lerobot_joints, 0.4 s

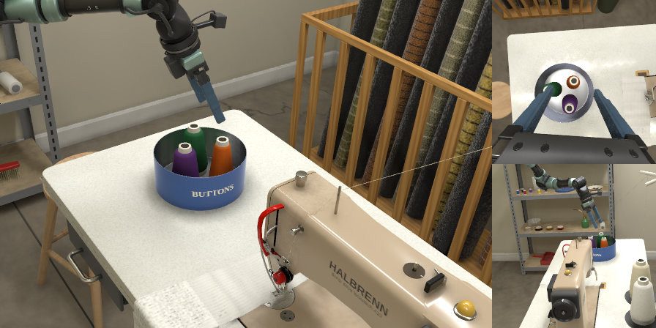R joints -133 44 115 122 -29 -78 149, 317 259 204, 31 21 -93, 56 -83 0, 80. Torso joints 777. Camera 509 -730 758, -9 82 -56, 99 15 5
{"j1.pos": -132.9, "j2.pos": 44.3, "j3.pos": 114.5, "j4.pos": 121.6, "j5.pos": -28.8, "j6.pos": -78.3, "j7.pos": 149.4, "grip.pos": 100, "t1.pos": 777.2}

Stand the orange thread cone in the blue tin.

{"done": true}
